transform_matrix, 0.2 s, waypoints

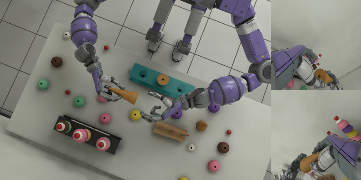R 580 -103 1061, -1 100 -9, 100 1 0, 24, tips 16 26 124, 24 65 126, 6 65 125, -10 43 56. L 582 17 1072, 0 -100 0, -100 0 0, 70, tips 15 -4 125, 24 -89 125, 7 -90 125, -10 -41 66. Base. Camera 695 16 2256, -12 -5 -99, -37 93 0
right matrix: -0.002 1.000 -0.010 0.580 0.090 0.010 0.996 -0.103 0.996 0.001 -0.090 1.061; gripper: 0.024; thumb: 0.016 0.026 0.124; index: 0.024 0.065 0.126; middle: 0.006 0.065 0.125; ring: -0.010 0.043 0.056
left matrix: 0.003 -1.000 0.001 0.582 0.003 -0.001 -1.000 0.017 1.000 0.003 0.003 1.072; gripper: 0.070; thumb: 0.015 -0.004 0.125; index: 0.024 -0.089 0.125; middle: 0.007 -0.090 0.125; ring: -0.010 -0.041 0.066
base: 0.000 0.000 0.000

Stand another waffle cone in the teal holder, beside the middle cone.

right matrix: 0.000 1.000 0.002 0.581 0.007 -0.002 1.000 -0.087 1.000 0.000 -0.007 1.072; gripper: 0.009; thumb: 0.018 0.041 0.120; index: 0.023 0.058 0.124; middle: 0.006 0.058 0.122
left matrix: 0.001 -1.000 0.001 0.582 0.003 -0.001 -1.000 0.017 1.000 0.001 0.003 1.072; thumb: 0.015 -0.005 0.124; index: 0.024 -0.090 0.125
